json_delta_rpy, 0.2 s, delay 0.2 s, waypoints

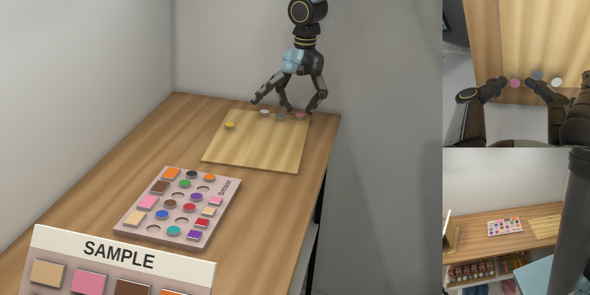R 477 -386 56, -1 1 -100, 98 -18 -1, 34, tips 0 -30 176, 30 124 157, 0 28 178, -30 125 157. Camera 584 1146 694, 7 -89 -46, -100 -9 3

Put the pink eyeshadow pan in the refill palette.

{"arm": {"position": {"x": -6.2, "y": -18.7, "z": -1.3}, "rotation": {"roll": -0.4, "pitch": 0.0, "yaw": -0.1}, "grip": 0.23, "thumb": {"thumb_x": 0.0, "thumb_y": -0.1, "thumb_z": -0.1}, "index": {"index_x": 0.0, "index_y": -0.1, "index_z": -0.2}, "middle": {"middle_x": 0.0, "middle_y": 0.4, "middle_z": 0.1}, "ring": {"ring_x": 0.0, "ring_y": 0.3, "ring_z": -0.3}}}
